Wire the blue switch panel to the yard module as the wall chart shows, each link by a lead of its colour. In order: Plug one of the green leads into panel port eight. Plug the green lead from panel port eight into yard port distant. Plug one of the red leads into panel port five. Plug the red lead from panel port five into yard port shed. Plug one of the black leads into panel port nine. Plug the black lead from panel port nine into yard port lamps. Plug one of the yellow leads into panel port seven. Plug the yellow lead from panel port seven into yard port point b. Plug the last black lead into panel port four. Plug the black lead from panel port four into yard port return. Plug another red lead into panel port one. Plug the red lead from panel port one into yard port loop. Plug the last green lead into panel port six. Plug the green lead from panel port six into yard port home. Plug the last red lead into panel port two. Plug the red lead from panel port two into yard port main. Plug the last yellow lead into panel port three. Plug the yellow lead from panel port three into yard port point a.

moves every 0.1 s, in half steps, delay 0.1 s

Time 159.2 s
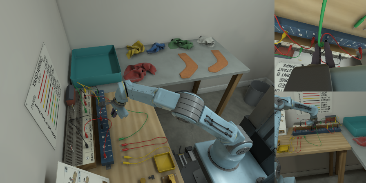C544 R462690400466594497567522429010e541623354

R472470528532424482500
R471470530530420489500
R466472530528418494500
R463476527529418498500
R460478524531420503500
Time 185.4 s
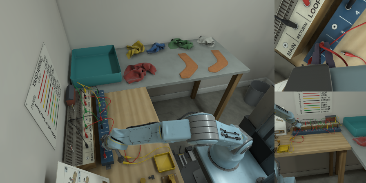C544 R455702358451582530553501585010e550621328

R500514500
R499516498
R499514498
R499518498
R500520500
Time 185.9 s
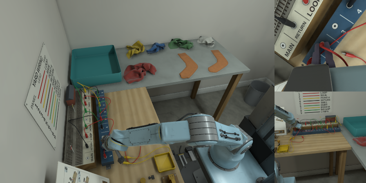C544 R455704358451582530553501585010e549622327

R500524500
R499524498
R499524498
R499528498
R498502501500500500500
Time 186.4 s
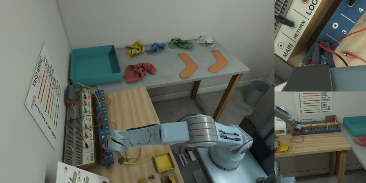C544 R455705358450581530553501585010e549623327

R500502500499500498500
hold
hold
hold
hold
R500502500499500498510
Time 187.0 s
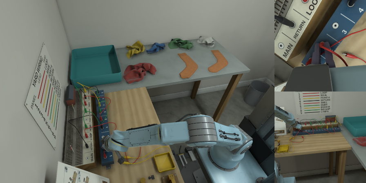C544 R455705358451582530553501585010e549622327

R500502500499500498507
R500502500
hold
R502500499
R505492496
R509480490
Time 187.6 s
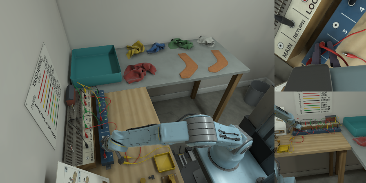C544 R455705357451582530553501585018e549622327

R518456487
R527434488
R532414501
R533406513496504500500
R533424524477516496500
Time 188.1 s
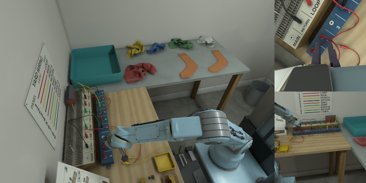C544 R461692355451582530553501585018e558614327

R534450528458532490500
R531472531448546486500
R530484529447554484500
R530494529451564482500
R534498532455572483500
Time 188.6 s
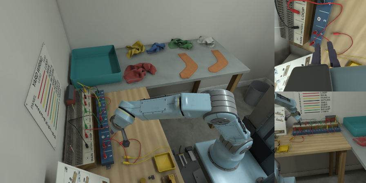C544 R471678363468594509581522554018e563606342

R537502535459578488500
R538502539462580495500
R538506537462582502500
R537512535461578504500
R530522529457570510500
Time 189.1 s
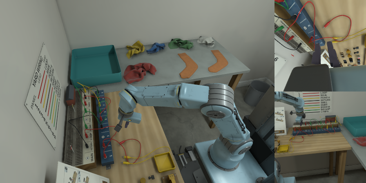C544 R480679372474596492594523476018e565604347

R524526525453560516500
R516532515450550515500
R509534512447542514500
R504538505448530515500
R501542502450520521500e474514544
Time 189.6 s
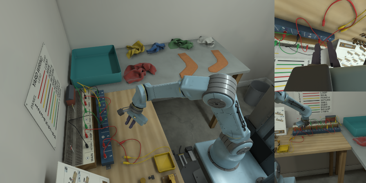C544 R485687377454583467567508426018e566602357

R497548499459510526500
R495554498467504532500
R496550500481500524500
R498540501492500512500
R499522498
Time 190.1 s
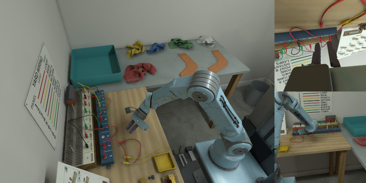C544 R484698377436559450561499420018e558608366

R500508500
hold
hold
R491508493500502500500
R484518485501506502500
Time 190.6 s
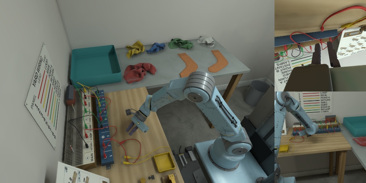C544 R484701377435557450560498420018e555610367

R474530476499510503500
R469536473499514503500
R469540475
R476536481500504500500
R483524489
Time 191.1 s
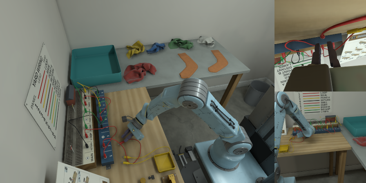C544 R478709371431556455554499416018e549615363

R491514493
R497506497
R500504500500500500483
hold
hold
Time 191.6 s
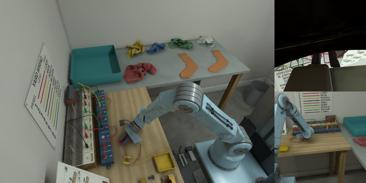C544 R475713370430556455553499415012e546618362

hold
R500498500
R500484500
R500466500501500497500
R500440500507500489500
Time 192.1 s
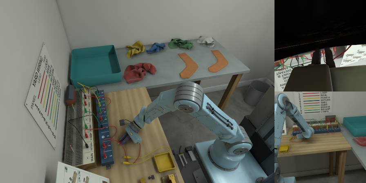C544 R475711370431557455553499416010e548616361

R499420498514498480500
R499418498524496474500
R498428501532492471500e541472450
R496434501540480476500e526484450
R497440497545468483500
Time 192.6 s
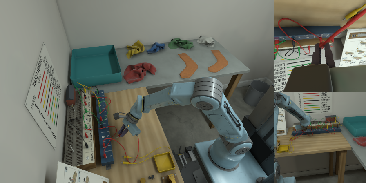C544 R475691370447578466559504419010e560606351

R493446494548454486500
R489452489548444486500
R480460482544436487500
R473464474543428488500
R466478466538426492500
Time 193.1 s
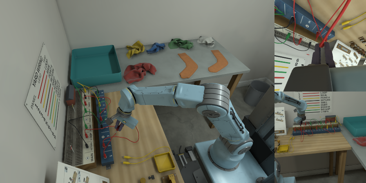C544 R472678366470594483591523464010e559608346

R459488460531422497500
R457494459527418503500
R457496461524418506500
R457496459521418509500
R457498459519420512500
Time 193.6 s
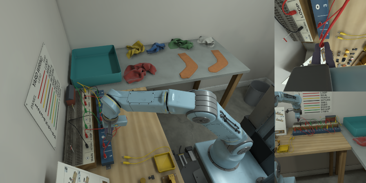C544 R462675357478597490590524535010e552613346

R457498461522420517500
R460496462520420525500
R461496464520424529500
R461500465524428534500
R461512465527432537500
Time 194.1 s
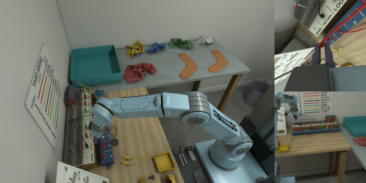C544 R449674345465593489529522593010e548616348

R465524469527436537500
R469552475524448534500
R475574484519464527500
R483570489510480515500
R494548496
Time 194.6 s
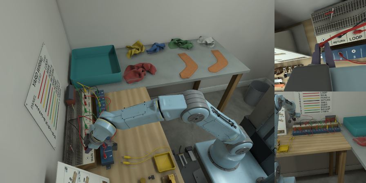C544 R441686338445582486478502597010e545619350

R500524500501500502500
R500510500
hold
hold
R501502502
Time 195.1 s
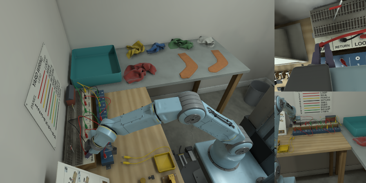C544 R440691338444582486477500597010e544620350

R501504504497502499500
R500508504
R499510503
R500510500
R500510500
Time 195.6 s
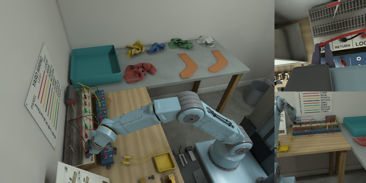C544 R440693339444582486478502597010e544620351

R500510500
R500512500
R500510500
R500512500
R501516502
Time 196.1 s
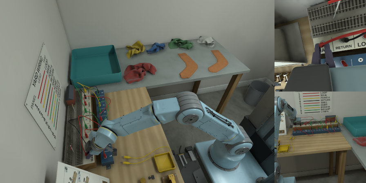C544 R440695339444581486477502597010e543621351

R503516501
R503514501
R503516501
R503518501
R503522501
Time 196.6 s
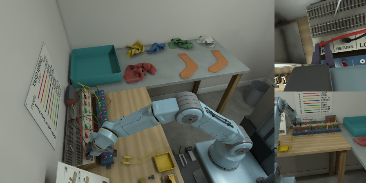C544 R440697339443581486477501597010e543621352

R501526502
R501528502
R501524502
R501528502
R501532502
R498502501500500500500
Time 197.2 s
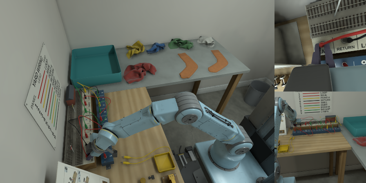C544 R440698339442580486477501597010e542622352

R500502500499500496500
hold
hold
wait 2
R501502502501500497510
R501504502501500497507
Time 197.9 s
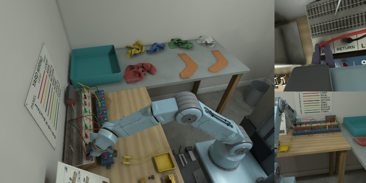C544 R440698339443581485477502597010e542622352

R501502502
hold
hold
R505492502
R511484502
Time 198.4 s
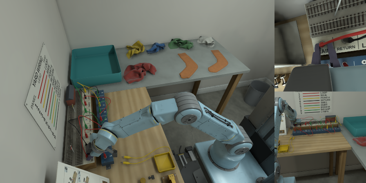C544 R440698339444582485477502597018e543622352

R522462507500502500500
R530440512
R534420521
R529412532499502498500
R530420544491518488500
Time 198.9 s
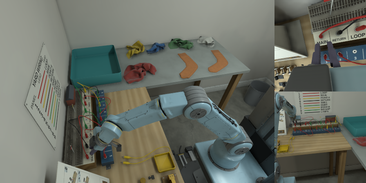C544 R446686342444582486478502598018e550614353

R533444554483540477500
R533468554475558469500
R529484549473572468500
R525496544473578469500
R523500545476582471500
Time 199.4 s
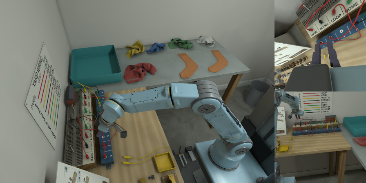C544 R455672355457590492520519596018e556609353

R523502545477584472500
R523502545478584476500
R526500546480586482500
R527502548481586490500
R527500548481588496500
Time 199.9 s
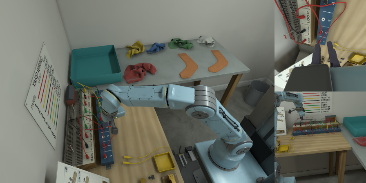C544 R462672367475597498585523547018e553612350

R527498548482588498500
R527500548481588501500
R527500550482586503500
R529500549479586508500
R530500546480586514500
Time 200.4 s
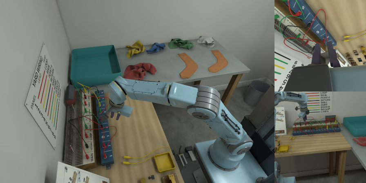C544 R470672382476597501588522458018e556610348

R530498546479584519500
R530498546478582526500
R530500546475580531500e533480485
R532498544474576533500e534480487
R530506544473568536500e536478499
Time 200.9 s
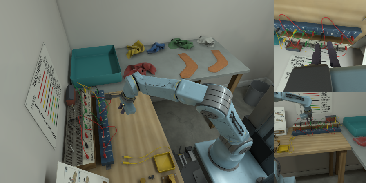C544 R478672394457590505526518405018e564604344

R531516548474558540500e540472521
R526522539482540537500e537474535
R514524520491520527500e526482535
R505526509497508520500
R505526509498506518500
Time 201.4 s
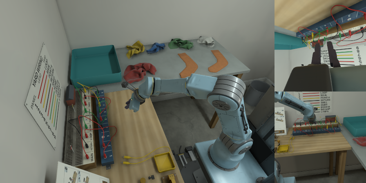C544 R484677403435575512485502401018e572599352

R505526509500506517500
R502534506499504515500e480510499
R501544502501500515500e455524477
R495550498502500516500e439538459
R496550500505500518500e436546460
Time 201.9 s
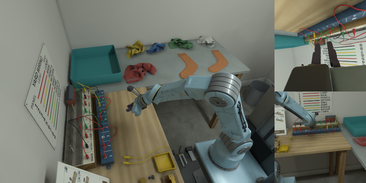C544 R484685405426566514482500402018e568601352

R496546501504500511500
R496538501502500506500
R498524501
hold
hold
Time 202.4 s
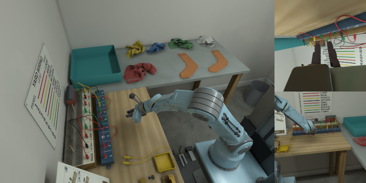C544 R483696405420558516481501402018e556610346

hold
hold
B500505500
B500516500
B499529500
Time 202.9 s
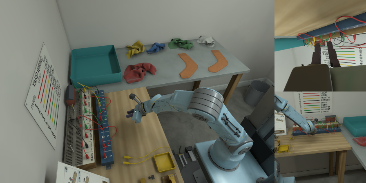C544 R484696402420559515481500402018e556610344

B498542501
B498551501
B498557500
B498560500
R500500500 B498559501
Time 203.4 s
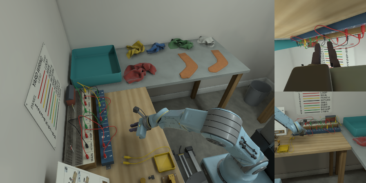C544 R490696378420558515481500402018e561610323

B498556501
B499551500
B499542500
B499530501
B499517501
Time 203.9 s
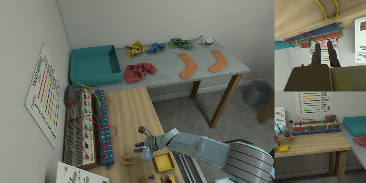C544 R496695350420558515482501402018e568610292

hold
hold
hold
hold
hold
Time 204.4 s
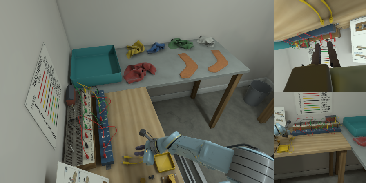C544 R497696349420559515482500402018e569610291

hold
R494510500
R484522502498498501500
R474536504497492503500
R469544503497490503500
R467548504499492503500
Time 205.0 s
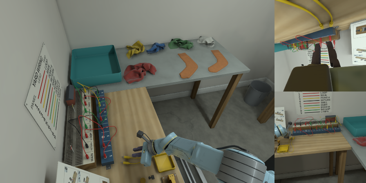C544 R492703349419558511486498401018e561616292

R467546502499494503500
R471542502
R475534503
R484524502
R492514501
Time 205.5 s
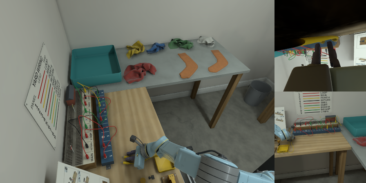C544 R484713350418557508488498401018e552626294

R496506501
R498500501500500500483
hold
hold
hold
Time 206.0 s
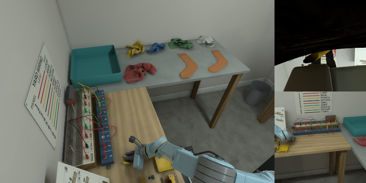C544 R484713350418557508488498401011e551627294

hold
hold
R500498500
R498486507
R497472514499500498500
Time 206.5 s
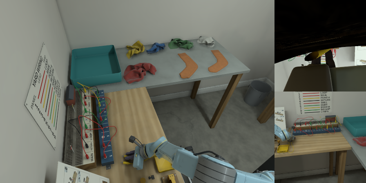C544 R484713350418557508488498401010e552627294

R491458523498500488500
R487450526498500477500
R485448527500500472500e537458542
R485460523503496473500e522474530
R486470518505492474500e500498506
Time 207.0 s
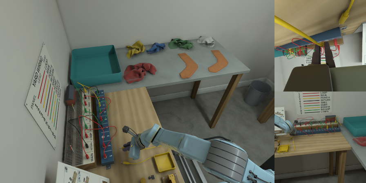C544 R480700357430571507490500401010e559617302

R486476514508490471500e484518485
R483474513517478466500e469536473
R480474516526466460500e463542486
R477474517529452459500e466540511
R477474517529440459500
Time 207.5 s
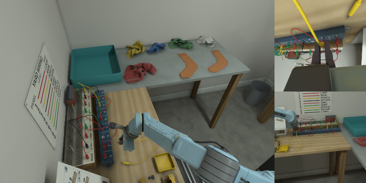C544 R476694360451587507513515402010e554623299

R475474518530430461500
R473474519527424464500
R471472520525420471500
R468470518525416480500
R468472516523414487500
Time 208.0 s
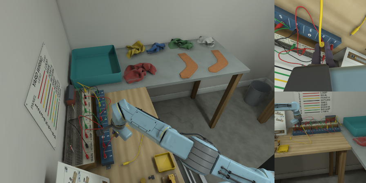C544 R469686365476597507577523441010e547633312

R465474515524412491500
R463478514526412495500
R460480513530412499500
R460488513536418504500
R461494510540422509500
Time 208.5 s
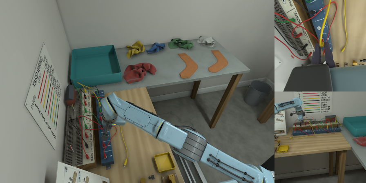C544 R458680370472595513593523530010e544642326

R464510507544424509500
R472528506550428509500
R482554503548440508500
R492576501539458507500
R497574499523476504500
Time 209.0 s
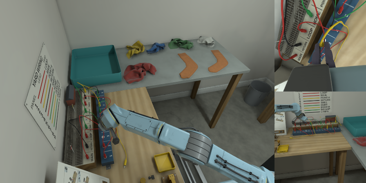C544 R451691372453584528556504583010e546636320

R501554497
R502530499
R501514497
hold
hold
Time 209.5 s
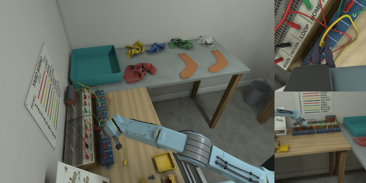C544 R451698371452582529553501585010e546637319

hold
R501502502
R501506502499500503500
R499510503
R500510500
R500512500e496506495
R500512500e494506496
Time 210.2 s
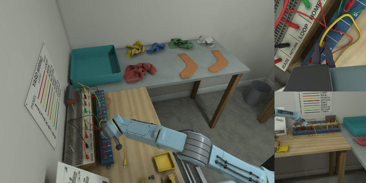C544 R451700371451582529553502585010e545637319

R500510500e496504500
R500510500e497504499
R500514500
R500514500
R500516500
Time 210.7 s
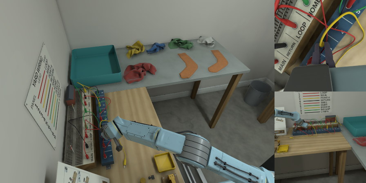C544 R452703371451582529553502585010e545638319

R498516501
R498518501
R498522501
R499524503
R501522502
